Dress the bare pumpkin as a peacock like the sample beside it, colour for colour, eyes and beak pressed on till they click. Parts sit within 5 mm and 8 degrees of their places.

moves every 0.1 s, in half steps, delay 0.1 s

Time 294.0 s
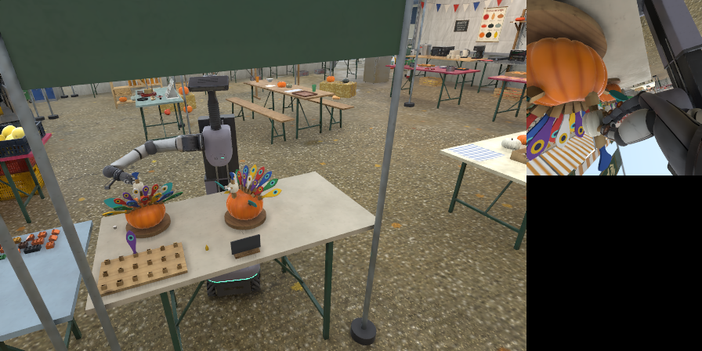C525 R314678617558486420574550545005t512528604i519541604m505549605r491536547e316657701

R510500488
R510498488
R509498489
hold
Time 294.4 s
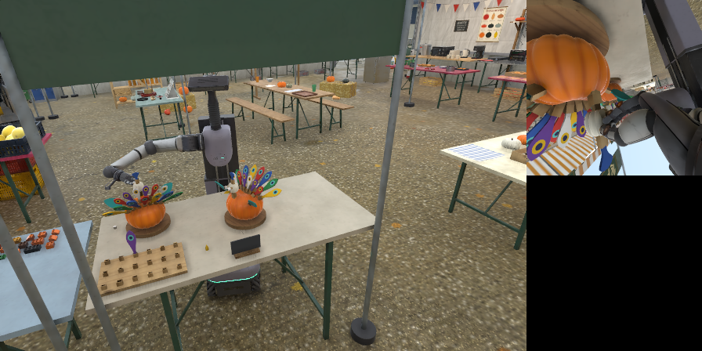C525 R315678615558486420574550545005t512527604i519541604m505549605r491536547e315657700

hold
R506500494
hold
hold
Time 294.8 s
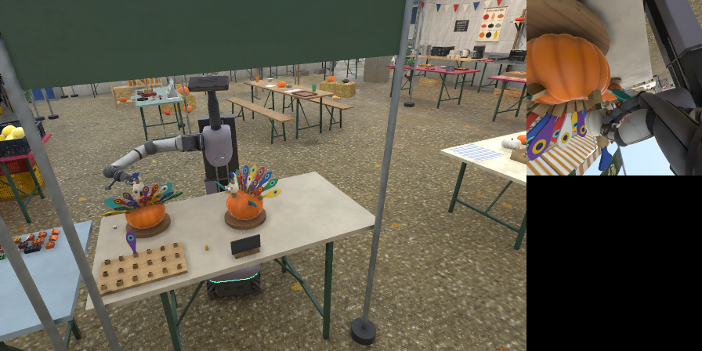C525 R316678615558486420574550544005t512527604i519541604m505549605r491536547e315657700

Rt501508498
R504500498t500504500m500496499
R503498499t500499500m500501500
Rt498497500i500502500m500502500
R502498501t499495500i500504500m500503500
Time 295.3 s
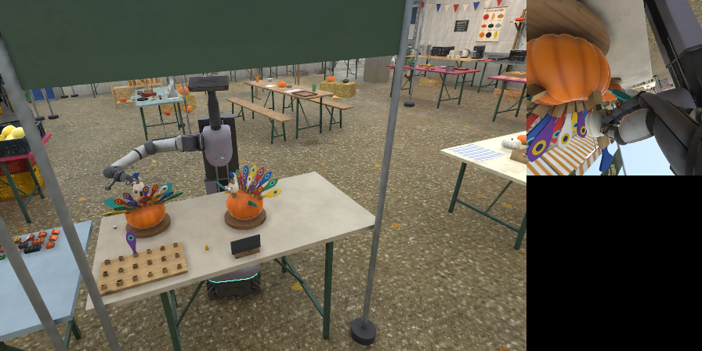C525 R316678614558486420574550545005t513528604i519541604m505549605r491536547e315657699

Rt499495500i500505500m500504500
R501500503t499492500i501513501m500508500r500499502
Rt500496500i501512501m500508500r500498505
R498498506i501510501r500498506
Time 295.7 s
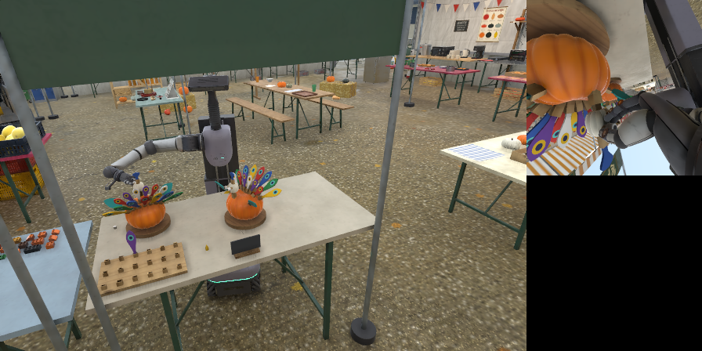C525 R316678615558486420574550545020t512520604i519549604m505556605r491535548e315657700

R495496511i501509501m500502500
R492492521i501509501r500500503
R485476535i500507501r500500502
R479456544i500505501r500500502
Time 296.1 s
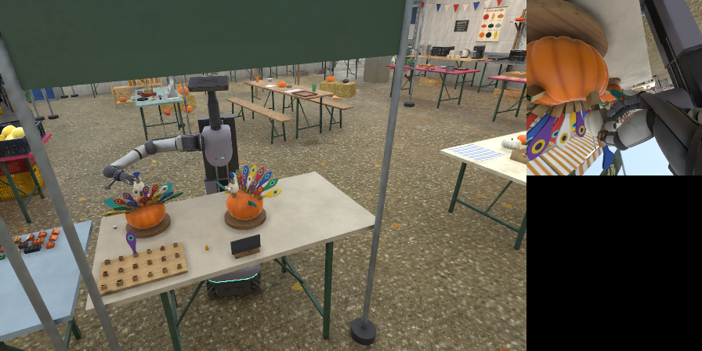C525 R314678617558486420574550545027t512520604i520559605m505559605r491534554e316657702

R485426535499500502500i500500501e507496523
R496400514500498504500i500497500e500492507
R516380479499490513500e492484479
R534374450497484524500
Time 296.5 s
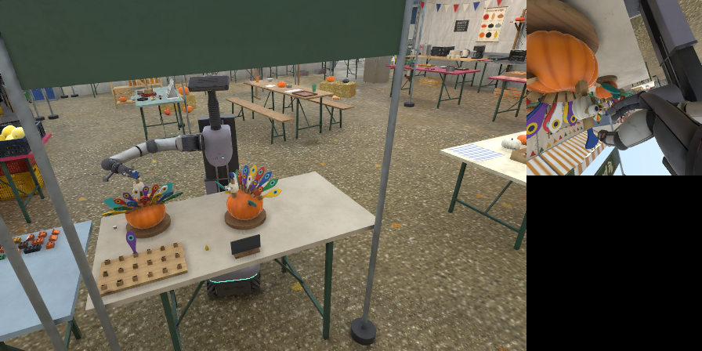C525 R311667622558486420574551545028t512520604i520560606m505559605r491534555e316656705

R553380424493476533500
R563390407490472541500
R572400397489466547500
R578412391487464554500
